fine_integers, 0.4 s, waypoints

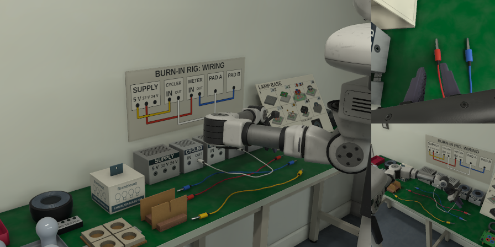R 719 -389 61, 7 -61 -79, -99 -10 0, 26. Base. Camera -127 924 637, 68 -67 -29, -70 -72 0
71903,-38850,6134,19428,-17532,6761,2634,0,0,0

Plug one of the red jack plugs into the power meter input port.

71278,-42618,2335,18148,-18650,6369,2634,-8,3,0
